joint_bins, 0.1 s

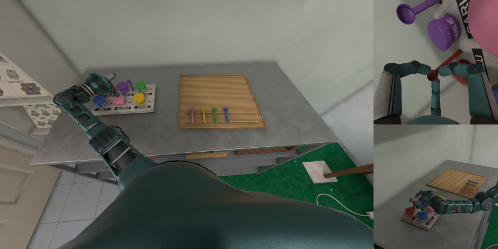R joints -40 61 42 -85 -83 -52, 736 276 105, 88 -13 -45, -10 89 -45, 21, tips 0 -20 136, 13 8 134, -18 10 136. Torso joints 476. Base. Camera 98 -14 540, 53 -11 -84, -21 -98 0

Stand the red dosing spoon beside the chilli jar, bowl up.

128 128 126 128 128 129 10 128 128 128 128 128 128 128 128 128 128 128 128 128
